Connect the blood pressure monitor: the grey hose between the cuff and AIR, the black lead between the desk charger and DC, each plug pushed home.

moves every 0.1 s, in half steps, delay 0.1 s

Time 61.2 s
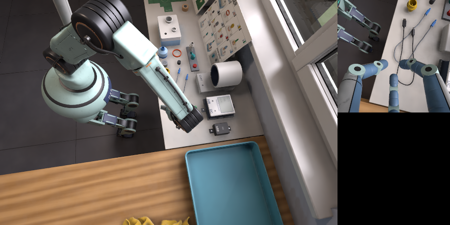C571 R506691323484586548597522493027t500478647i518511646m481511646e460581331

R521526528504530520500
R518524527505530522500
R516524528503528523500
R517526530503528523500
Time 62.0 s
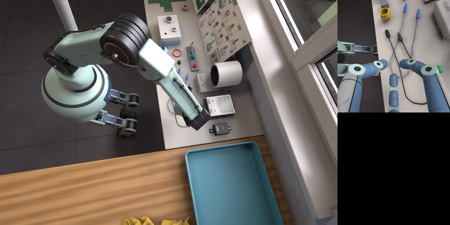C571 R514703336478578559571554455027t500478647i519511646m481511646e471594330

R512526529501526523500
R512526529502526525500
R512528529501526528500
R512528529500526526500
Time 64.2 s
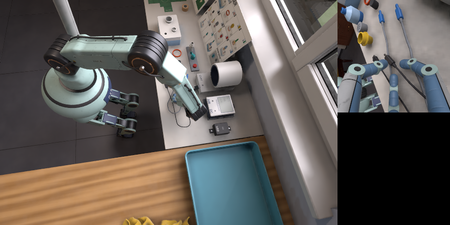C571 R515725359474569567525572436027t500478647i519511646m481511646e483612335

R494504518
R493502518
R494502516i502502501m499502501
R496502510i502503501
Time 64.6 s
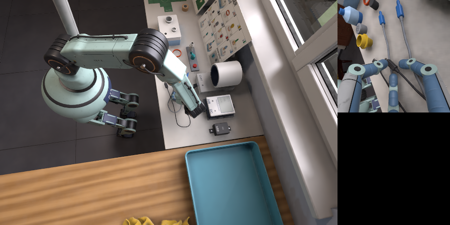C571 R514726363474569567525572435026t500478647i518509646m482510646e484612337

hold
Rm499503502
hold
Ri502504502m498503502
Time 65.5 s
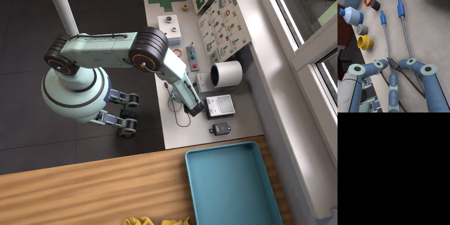C571 R514726364474569567525572436026t500478647i518510646m482510647e484611338

R499504503
R498502510i503505501m497504501
R494502518
R495502515i503504502m497504502
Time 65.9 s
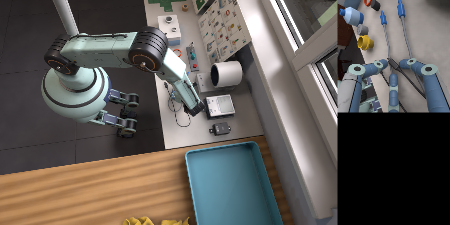C571 R514726364474569567525572436027t500478647i519511646m481511646e484611338

Rm498504501
hold
hold
R498508501t500505500i497498501m504499501
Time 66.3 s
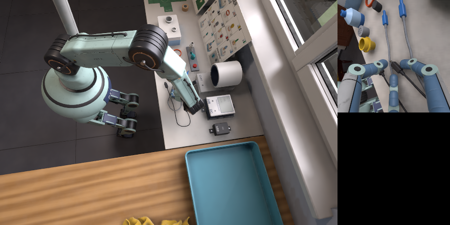C571 R513726366474569567525572436028t500478647i519512647m480512647e484610339

R498510501i496497500m504498500
R499510503t500505500i495498500m504498500
R501506502t500505500i495499500m505499500
Rt500505500i495499500
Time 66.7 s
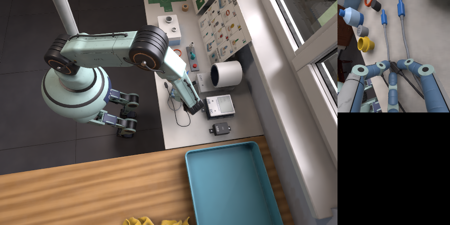C571 R513727366474569567525572436017t500484647i515506646m484507646e484611339

Rt500505500i495499501m504500501
Rt500505500i495499500m504499500
Rt500505500i499502500m500502500
Rt500505500
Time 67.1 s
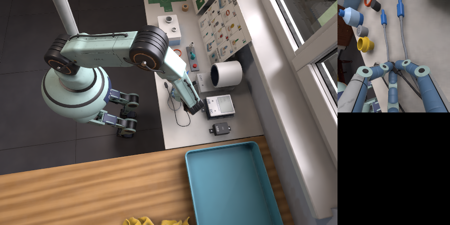C571 R513727366474569567525572436008t500490647i512504647m487505647e484611339

Rt500503499i494499498m505499499
R498498501t500507495i487495494m511495495
R500492500t500505496i489495495m510496496
R500480500t500505497i489495495m511496495
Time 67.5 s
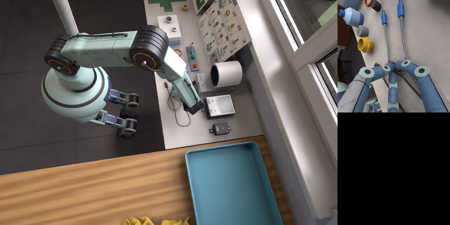C571 R513726366474569568525572436005t500494645i511504647m487505647e484611339

R499468498t500505498i488495494m512495494
R499458498i487494493m513495493
R500452500t500506497i486494492m514494493
R500458500t500507496i485493491m515494492
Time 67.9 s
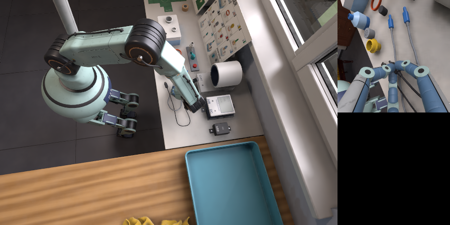C571 R513719366474569567525572435004t500495645i511504647m488505647e482606340

R500472500i483493491m516493492
R500486500t500508495i483492490m517493491
Rt500509495i482492489m518492490
Ri481492489m518492489
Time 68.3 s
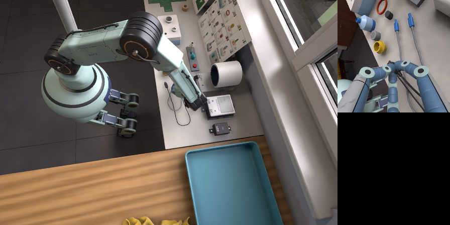C571 R513714366474569567525572435003t500496645i511504647m488504647e479601340

hold
hold
R500490494498504501500
R499478487497508503500
R496458476498514505500
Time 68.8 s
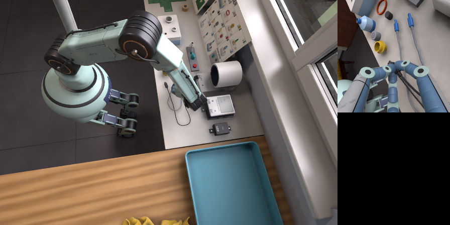C571 R513712365475570567523572434002t500496644i511504647m488504647e479600340

R494438466497520508500
R494418455495526509500
R494406450495530509500
R499400451495532509500
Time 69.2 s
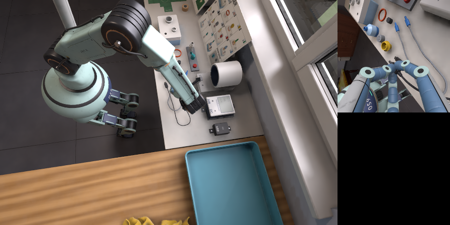C571 R512697357483571569508571430002t500496644i510504647m488504647e471591338

R501398452494530507500
R506398456493528503500
R510396461494526500500
R517396467494524500500m519493489
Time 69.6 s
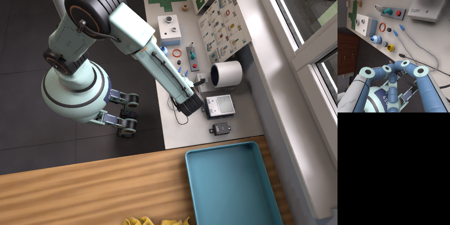C571 R514675347497574568489567427002t500496644i510504647m488504647e457577338

R523394471493524499500
R526392474494522496500
R525392477494520496500
R524394475494520496500i480493488
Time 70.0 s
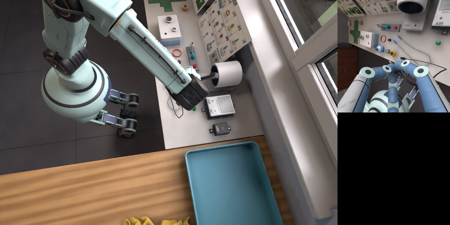C571 R519651340510577563477564426002t500496644i511504647m488505647e446568342

R521396472494520496500
R515398468496522495500
R509400464496524495500
R499406457496526495500
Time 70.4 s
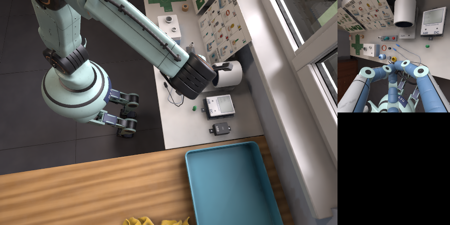C571 R523628334522579557467561428002t500496644i510504647m488505647e439564345

R490410450497530497500
R481416445497532499500
R475418441496532502500
R470422439498534501500
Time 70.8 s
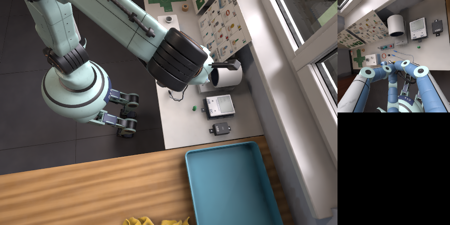C571 R521608322536580548452560436002t500496644i510504647m488505647e432560347

R467428438498536501500
R468438444499530503500
R471450451499526503500
R481466465500518500500
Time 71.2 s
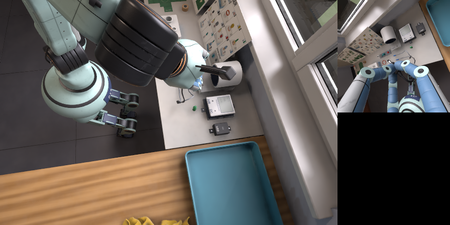C571 R514593309546581537437559449002t500496644i510504647m488505647e427559347

R489478479500512500500t500507496
hold
R499498498
hold
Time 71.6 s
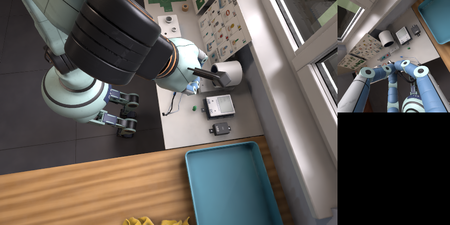C571 R512589305548581534434559454002t500496644i510504647m488505647e426559347

hold
hold
hold
hold
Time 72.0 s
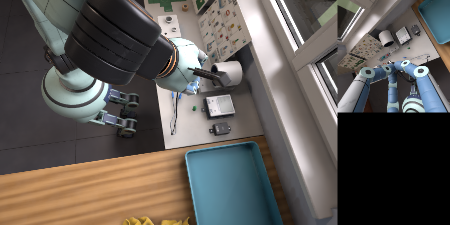C571 R512589305548581534434559454002t500496644i510504647m488505647e427559347

hold
hold
Ri479493488m520493489
hold
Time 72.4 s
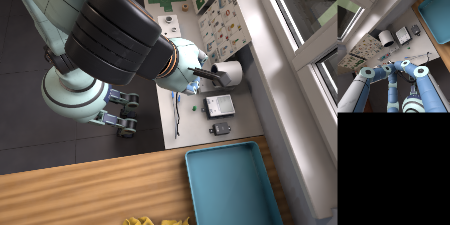C571 R512589305548581534434559454002t500496644i510504647m488505647e427559347

hold
hold
hold
hold
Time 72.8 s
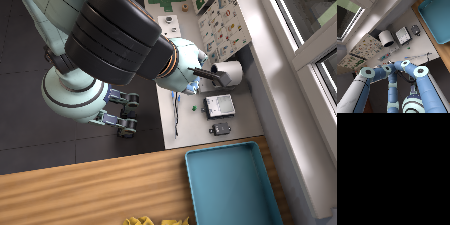C571 R512589305548581534434559454002t500496644i510504647m488505647e427559347

hold
hold
hold
hold
